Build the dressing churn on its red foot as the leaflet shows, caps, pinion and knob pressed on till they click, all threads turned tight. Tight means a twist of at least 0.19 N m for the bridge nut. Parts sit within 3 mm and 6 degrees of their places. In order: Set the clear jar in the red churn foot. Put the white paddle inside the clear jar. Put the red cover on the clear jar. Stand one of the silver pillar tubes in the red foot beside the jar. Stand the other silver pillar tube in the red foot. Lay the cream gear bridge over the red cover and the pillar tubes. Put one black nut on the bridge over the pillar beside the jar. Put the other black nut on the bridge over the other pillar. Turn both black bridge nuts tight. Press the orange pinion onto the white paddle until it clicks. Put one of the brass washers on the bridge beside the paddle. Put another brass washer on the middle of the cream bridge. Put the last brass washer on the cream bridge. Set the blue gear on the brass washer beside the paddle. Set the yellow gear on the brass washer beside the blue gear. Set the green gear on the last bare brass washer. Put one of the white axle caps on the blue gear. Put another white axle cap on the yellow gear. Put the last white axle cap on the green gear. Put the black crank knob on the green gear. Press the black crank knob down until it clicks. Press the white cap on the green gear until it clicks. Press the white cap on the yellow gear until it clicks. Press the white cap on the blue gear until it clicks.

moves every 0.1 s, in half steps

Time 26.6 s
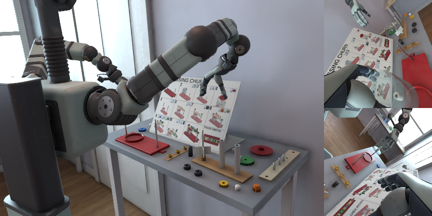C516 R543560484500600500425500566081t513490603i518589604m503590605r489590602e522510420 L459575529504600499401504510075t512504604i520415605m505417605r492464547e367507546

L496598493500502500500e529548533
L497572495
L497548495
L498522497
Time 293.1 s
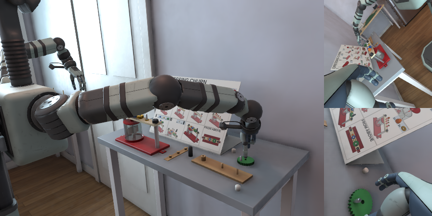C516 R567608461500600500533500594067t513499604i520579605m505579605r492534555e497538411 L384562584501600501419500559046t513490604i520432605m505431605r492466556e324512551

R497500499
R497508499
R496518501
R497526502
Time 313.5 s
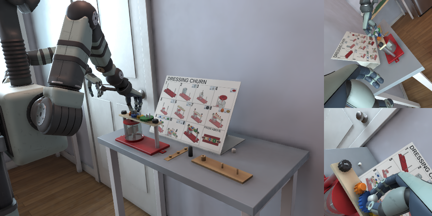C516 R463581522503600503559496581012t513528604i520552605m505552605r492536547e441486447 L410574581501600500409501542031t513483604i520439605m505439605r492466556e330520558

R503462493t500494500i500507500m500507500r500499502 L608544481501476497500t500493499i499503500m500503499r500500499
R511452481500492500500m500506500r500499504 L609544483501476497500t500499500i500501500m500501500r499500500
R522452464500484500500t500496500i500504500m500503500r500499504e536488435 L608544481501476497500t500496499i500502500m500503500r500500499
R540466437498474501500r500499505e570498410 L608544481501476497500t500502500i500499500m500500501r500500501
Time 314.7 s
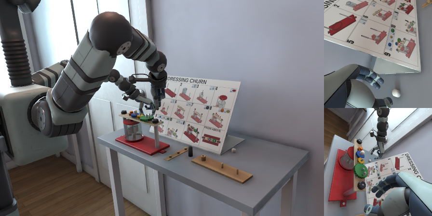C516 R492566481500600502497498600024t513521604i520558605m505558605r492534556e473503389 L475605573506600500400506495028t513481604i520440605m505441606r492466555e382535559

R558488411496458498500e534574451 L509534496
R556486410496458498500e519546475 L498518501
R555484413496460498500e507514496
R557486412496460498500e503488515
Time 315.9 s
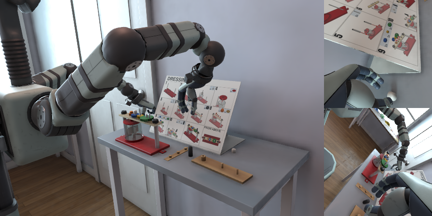C516 R516562446500600500444500583024t513521604i520558605m505558605r492534556e477508388 L477609572506600501400506493028t513481604i520440605m505441606r492466555e384538559

hold
R497498502
R493498504
hold
hold
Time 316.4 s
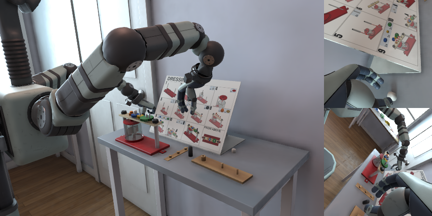C516 R516562446500600499444501583024t513521604i520558605m505558605r492534556e478508388 L477609572506600501400506493028t513481604i520440605m505441606r492466555e384538559

L497500499
L496506501
L495512503
L495518503500502500500
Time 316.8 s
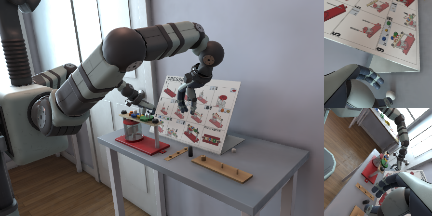C516 R516562446500600500444501583024t513521604i520558605m505558605r492534556e478508388 L476611573506600501400506493028t513481604i520440605m505441606r492466555e384539559

L496522501t500499501m500502500
L497522499t500496501i500504501m500504500
L497516499t500496500i500504500
L497510499t500496500i500504500
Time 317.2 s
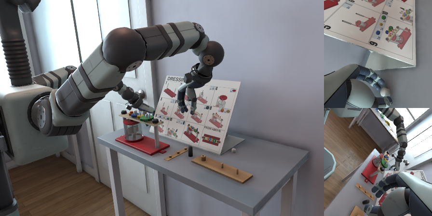C516 R516562446500600500444501583024t513521604i520558605m505558605r492534556e478508388 L476615573506600501400506494024t513479605i520442606m505443606r492466555e385541559

L496506501t500495499m500503499
Lt500499500m501500500
hold
Lt499500500i500501500m500501500
Lt500496500i500505500m500505500
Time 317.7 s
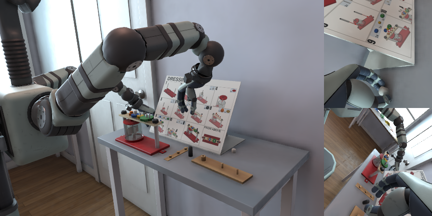C516 R516562446500600500444501583024t513521604i520558605m505558605r492534556e478508388 L476616573506600501400506494018t513476604i520444605m506445605r492466555e385542559

hold
Lt500495500i500505500m500505500
Lt500496500i500505500m500505500
Lt500499500i500501500m500501500
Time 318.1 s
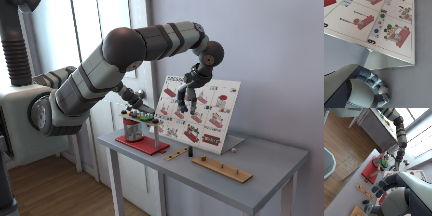C516 R516562446500600500444501583024t513521604i520558605m505558605r492534556e478508388 L476616573506600501400506494011t513473605i520449606m505450606r492466555e385542559

Lt500494498i500502499m500502498
Lt501488496i499504498m499504497r500500498
Lt501485495i499507498m499507497
Lr500500497
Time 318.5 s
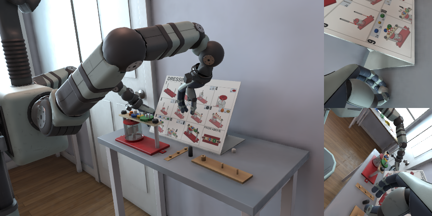C516 R516562446500600500444501583024t513521604i520558605m505558605r492534556e478508388 L476616573506600501400506494008t513471604i520450605m505451605r492466554e385542559

Li499507497
Lm500507497r500500498
Lr500500498
L497496499r500500498
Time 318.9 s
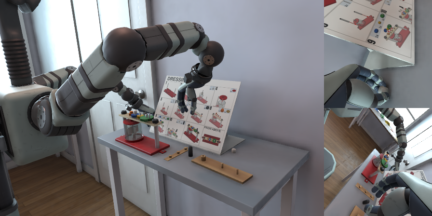C516 R516562446500600500444501583024t513521604i520558605m505558605r492534556e478508388 L476616573506600501400506494007t513471604i520451605m505451605r492466552e385542559

L498480497
L497460495r500500498
L496438493
L495416489
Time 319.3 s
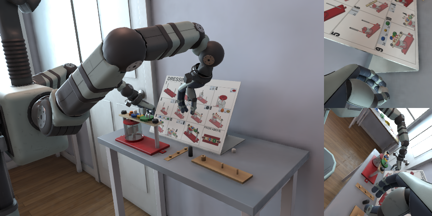C516 R516562446500600499444501583024t513521604i520558605m505558605r492534556e478508388 L476608572506600501400506494007t513471604i520451605m505451605r492466549e383537559

L494394484i498506498r500499499
L494382477e487442487
L492394462
L488414443
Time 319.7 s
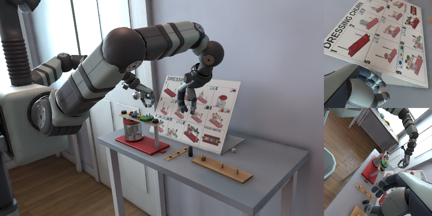C516 R516562446500600500444501583024t513521604i520558605m505558605r492534556e478508388 L476586567506600501400506494007t513471604i519450605m505451605r492465548e380524556

L486438413i499507498r500499499
L484458388
L481468378
L480470376500498500500
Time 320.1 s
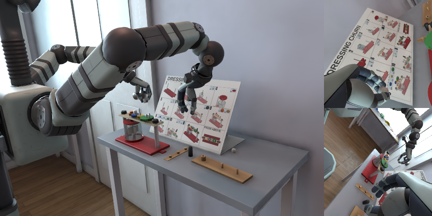C516 R516562446500600500444501583024t513521604i520558605m505558605r492534556e478508388 L473575544506600501400506494007t513471604i520450605m505451605r492464547e377515552

L481470378e514470471
L482474387
L485494409
L488514436
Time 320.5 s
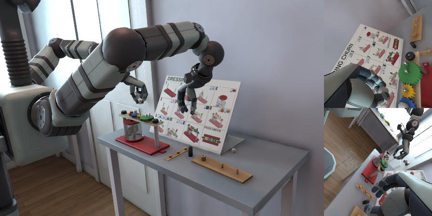C516 R516562446500600500444501583024t513521604i520558605m505558605r492534556e478508388 L470570520506600501400506493007t513471604i520450605m505451605r492464547e381508546

L492528467
L495532489
L496520498
L497506499
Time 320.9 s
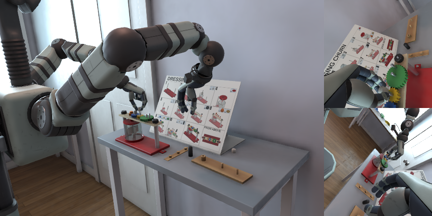C516 R516562446500600499444501583024t513521604i520558605m505558605r492534556e478508389 L470576516506600500400506493007t513471604i520450605m505451605r492464547e383509545

hold
hold
hold
L498504501t499487495m500506497
